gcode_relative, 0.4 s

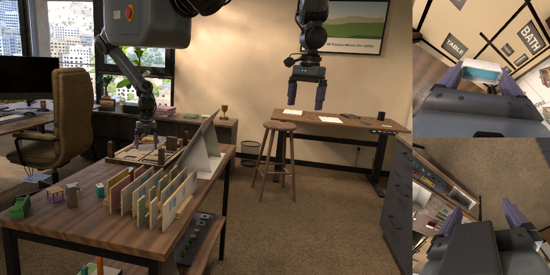R 367 -389 402, 0 0 -100, 0 -100 0, 94. L 197 365 88, 0 0 -100, 93 -37 0, 79. Base. Camera -552 -998 544, 62 74 -25, 78 -63 5

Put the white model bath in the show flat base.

T2 G91 G1 X89.0 Y20.0 Z-5.5 A0.2 B0.1 C-21.2 S69.6
